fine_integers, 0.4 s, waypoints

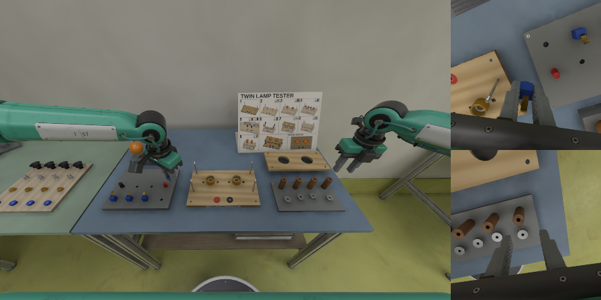R 491 -424 141, -1 0 -100, -6 -100 0, 38. L 469 194 122, 0 1 -100, 51 86 0, 17. Base. Head 0 42. Camera 138 -1 553, 74 0 -67, 0 -100 0
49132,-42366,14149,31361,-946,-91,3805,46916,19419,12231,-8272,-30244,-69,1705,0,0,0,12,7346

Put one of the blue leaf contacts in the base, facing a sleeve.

49107,-42327,14149,31366,-946,-93,3805,50926,11424,13231,-16358,-26828,36,923,-23,29,-12,-17,7341
